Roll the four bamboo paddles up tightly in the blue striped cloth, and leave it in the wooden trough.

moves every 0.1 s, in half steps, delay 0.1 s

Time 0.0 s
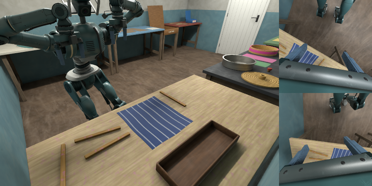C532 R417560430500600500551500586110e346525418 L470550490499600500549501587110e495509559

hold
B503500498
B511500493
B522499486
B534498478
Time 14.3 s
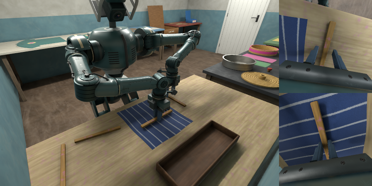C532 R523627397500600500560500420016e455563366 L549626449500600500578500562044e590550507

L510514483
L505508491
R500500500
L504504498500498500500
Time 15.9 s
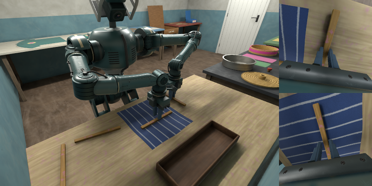C532 R522620396500600500560500420023e451558364 L551625446500600500577500564016e589549506

R405496468502510501500 L461446448501446498500e495468431
R386510461502512501500 L450456432500428500500e488468408
R376516457501512503500 L442474425500416500500
R376514458499510502500 L444488426500412500500
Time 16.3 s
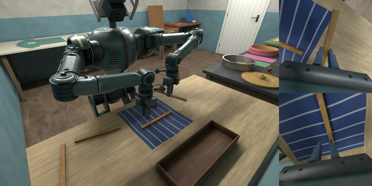C532 R501619389501600500554500416023e429558358 L543615435500600500545500589016e587543489

R379508460500510500500 L444498431500410500500
R383504462500512500500e368492513 L445500429497412501500
R387502462501512503500e372488523 L445502429497416501500
R395500464501510503500e383486532 L447508430497422501500
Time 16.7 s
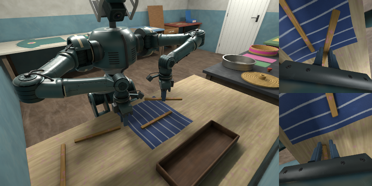C532 R479621382501600500548500412023e407558359 L532614422500600501491499600016e582543474

R421500473500508500500 L447518433500436500500
R448500482 L451524438500452500500
R475502492499502502500 L464522452498468499500
L478516468497480501500
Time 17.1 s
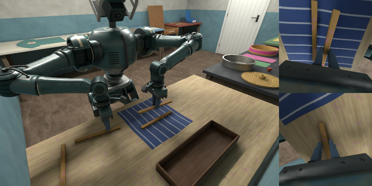C532 R462621376501600500543500410023e388556365 L522617408500600501447499585016e573545458

L489508484
R500500500
L500500500500500500500
hold
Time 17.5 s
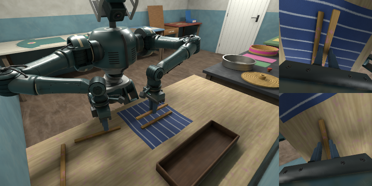C532 R461621376500600500543500410023e387556366 L518620403500600500440500580016e570547454

R500500500500500500511 L500502500
R495504497 L500510500e498496499
R489510495 L499522502
R482516491500502500500 L500532500
R476520490 L500536500
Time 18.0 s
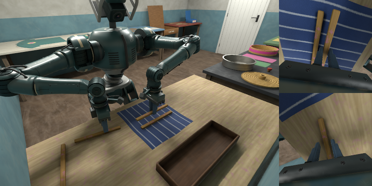C532 R460622375500600500543500410034e385557367 L518622403500600500440500580016e570548453

R472524488500502500500 L500530500
R474522489500502500500 L500518500
R478518489
R485514493500502500500
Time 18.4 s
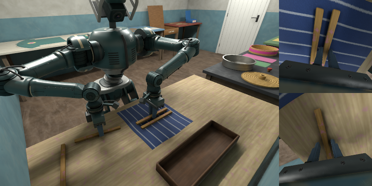C532 R454627372500600500541500409034e380558370 L518628403500600500440500580016e569551453

R490508497 L500500500
hold
hold
hold
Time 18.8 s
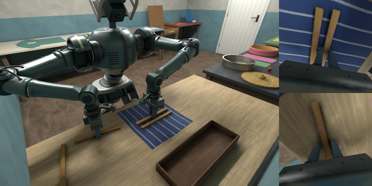C532 R453628372500600500540500409034e379558370 L518628403500600500440500580016e569551453

R502498501500500500466 L500500500500500500510
L500500500500500500507
R500500500
hold
hold
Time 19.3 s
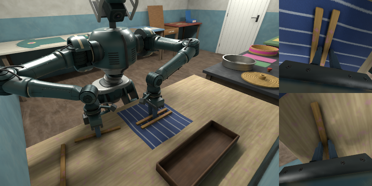C532 R453628372500600500540500409017e379558370 L518628403500600500440500580023e569551453

hold
R500496500 L500494500
R500488500 L500484500
R506472501 L504468500
R517456506500498500500 L510454503
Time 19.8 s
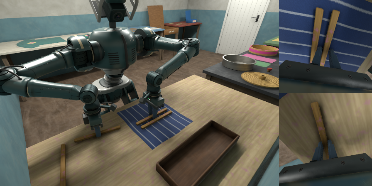C532 R453627372500600500540500409016e379558371 L518627403500600500440500580023e569550453

R539448512500496500500 L529450506498500503500
R564450522502494501500e562482463 L557460514495500509500
R587462530502492501500 L587474518491500511500
R605476536500490500500 L609486524490500513500
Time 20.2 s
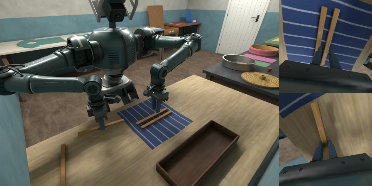C532 R460617374500600500543500410016e386555366 L524617405497600498440500580023e574546460

R613488541500488500500 L619492528489500514500
R619494542500486500500 L621492529491500515500
R624498543501486498500e638500485 L622492527489500514500
R624500543501486498500e637498499 L622494527489500514500
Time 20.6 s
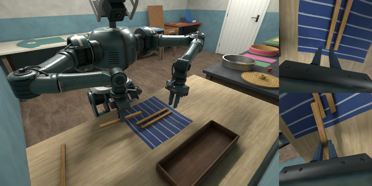C532 R483614382499600500550501413016e412555358 L548615410487599490440500580023e586548482

R619502542499488497500e629498511 L621494529489500514500
R613508541498490499500 L615492526489500514500
R601514533498492499500 L597494521493500512500
R587522530501492498500 L569496514495500509500
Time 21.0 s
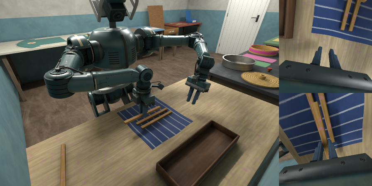C532 R510615392499600500558501418016e445555362 L575613417476595481439500579023e589552502

R566524522 L539498509497502505500
R543520514 L514500504
R524510507
R511504502 L498500499
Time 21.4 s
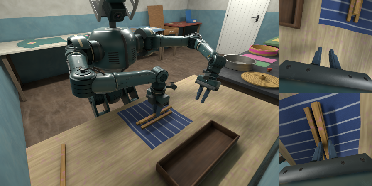C532 R522619396500600501560501420016e454557365 L583613418472594480440500580023e590553503

hold
hold
hold
R498508499
R498516499500498500500
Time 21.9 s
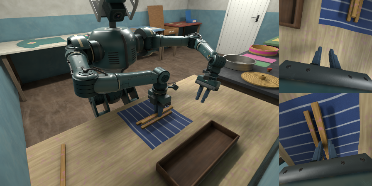C532 R524619397500600501560501420016e455558366 L583613418472594480440500580023e590553503

R498522499
R500524500
R499520502
R500514500
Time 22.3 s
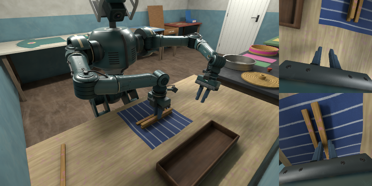C532 R523623396500600501561501421016e455560366 L582613418472594480440500580023e590553503

R500506500
hold
hold
hold
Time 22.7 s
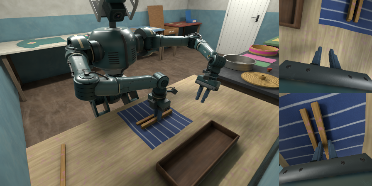C532 R523625397500600501561501421016e455561366 L582613418472594480440500580023e590553503

R500500500500500500510
R500500500500500500507
hold
hold
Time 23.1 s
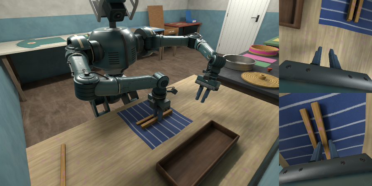C532 R523625397500600501561500421023e455561366 L582613418472594480440500580023e590553503

R500498500
R500490500
R498478499
R488466493498496499500
R473462483498490499500
